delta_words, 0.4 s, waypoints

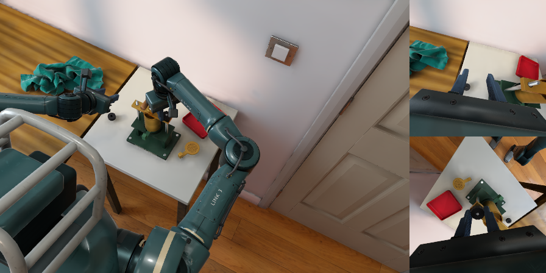R -41 935 605, 0 100 0, -87 0 -49, 28. L -236 968 695, 33 65 69, 90 0 -43, 41. Base. Camera 1138, 7 87 49, 100 -9 0

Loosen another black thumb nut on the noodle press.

R right 0 cw 6 open 15 L left 1 B500500500
